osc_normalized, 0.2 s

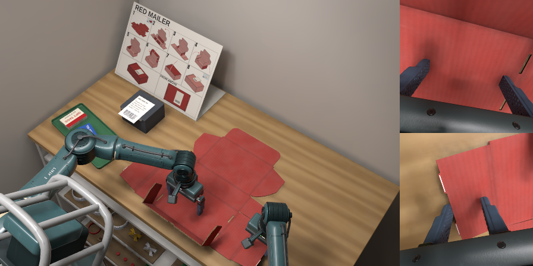R 529 -251 817, -1 10 -100, -1 100 10, 45. L 522 31 795, 1 0 -100, 0 100 0, 110. Base. Camera -123 -514 2141, 51 39 -76, 62 -78 1

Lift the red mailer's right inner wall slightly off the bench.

[0.002, 0.062, 0.108, 0.000, 0.000, 0.000, 0.21, 0.000, 0.000, 0.000, 0.000, 0.000, 0.000, -1.00, 0.000, 0.000, 0.000]
